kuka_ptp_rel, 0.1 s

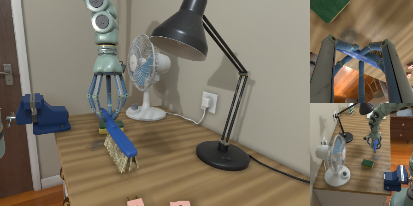R joints 32 14 -31 25 -121 -13 -107, 443 -125 108, -1 -16 -99, -30 -94 16, 32, tips 0 -20 188, 6 -2 184, 11 15 189, -17 23 191, -26 -8 190. Torso joints 340. Camera 251 -698 320, 52 82 -26, 85 -52 6

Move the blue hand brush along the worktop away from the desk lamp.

PTP_REL {A1 -0.69, A2 2.23, A3 4.12, A4 -1.83, A5 -15.38, A6 -0.41, A7 9.64}
GRIP(16.9)
SET_torso({t1 -1.1})
